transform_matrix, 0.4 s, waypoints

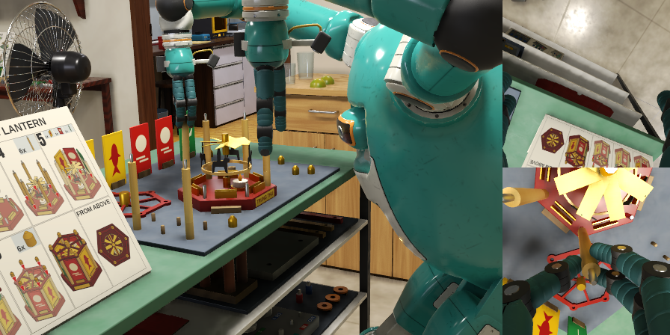R 487 -146 181, -3 7 -100, -28 96 8, 4, tips 0 -11 145, 12 11 147, -12 7 146. L 327 354 254, 0 1 -100, 11 99 1, 126, tips 0 75 145, 12 -74 147, -12 -74 147. Base. Camera 355 1257 445, 0 -97 -26, -100 1 -4
right matrix: -0.959 -0.284 -0.026 0.487 -0.285 0.956 0.071 -0.146 0.005 0.076 -0.997 0.181; gripper: 0.004; thumb: 0.000 -0.011 0.145; index: 0.012 0.011 0.147; middle: -0.012 0.007 0.146
left matrix: -0.994 0.105 0.001 0.327 0.105 0.994 0.006 0.354 0.000 0.006 -1.000 0.254; gripper: 0.126; thumb: 0.000 0.075 0.145; index: 0.012 -0.074 0.147; middle: -0.012 -0.074 0.147
base: 0.000 0.000 0.000

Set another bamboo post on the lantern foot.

right matrix: -0.958 -0.285 -0.026 0.491 -0.286 0.956 0.071 -0.146 0.004 0.075 -0.997 0.158; gripper: 0.000; thumb: 0.000 -0.006 0.142; index: 0.012 0.005 0.144; middle: -0.012 0.005 0.146
